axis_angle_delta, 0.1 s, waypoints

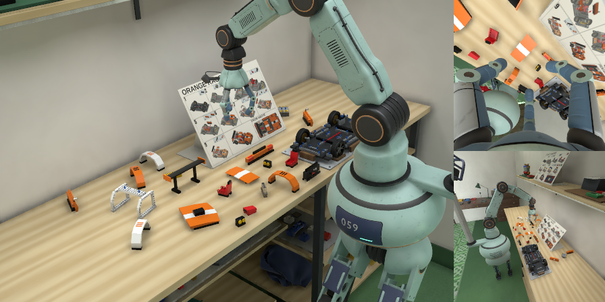R 3 -495 233, 0 1 -100, -99 -17 0, 70, tips 0 -50 147, 34 20 147, -34 20 147. Base. Camera 1217 626 928, -64 -62 -45, -67 74 -5

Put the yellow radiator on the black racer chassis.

position: 2.0 -2.2 -2.0; rotation: -0.01 -0.01 1.00 29.0; gripper: 4.3; thumb: 0.0 1.5 0.0; index: -1.1 -0.6 0.0; middle: 1.1 -0.6 0.0
base: 0.0 0.0 0.0
